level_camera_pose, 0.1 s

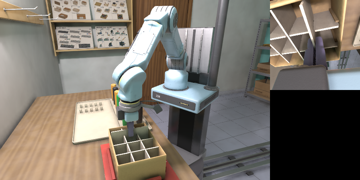R -21 324 491, -1 100 0, -28 -1 96, 2. Camera 427, -1 33 94, 100 2 0
R495581373499600500472499596002

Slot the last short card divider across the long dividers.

R495585373499600500472500596000
